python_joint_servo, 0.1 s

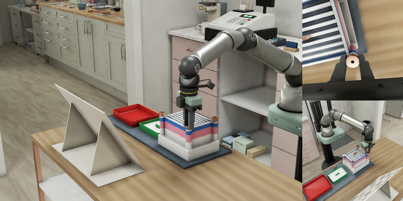R joints 10 54 32 54 -26 78 -154, 715 50 152, 0 0 -100, 16 99 0, 24. Torso joints 467. Base. Camera 1656 1224 771, -52 -79 -33, -83 56 -2
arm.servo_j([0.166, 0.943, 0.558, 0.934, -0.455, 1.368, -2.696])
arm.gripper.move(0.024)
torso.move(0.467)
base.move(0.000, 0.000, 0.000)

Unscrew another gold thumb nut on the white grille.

arm.servo_j([0.134, 0.931, 0.479, 0.930, -0.389, 1.357, -2.307])
arm.gripper.move(0.039)
